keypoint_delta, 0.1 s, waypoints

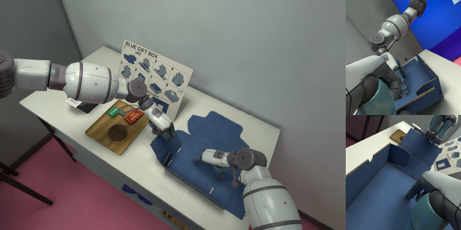R 214 865 346, -1 100 1, -81 -2 59, 82, tips 21 -14 151, 22 122 155, 8 54 93. L 21 774 445, 27 95 -17, -78 32 53, 5, tips 24 -24 133, 30 -44 90, 8 -55 93. Camera 883, 5 80 60, 100 -7 0

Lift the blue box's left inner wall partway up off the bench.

R500523498489499506512502487t500509502i504487503m500500500 L470517533487504506494503501t500500500i500500499m500500501
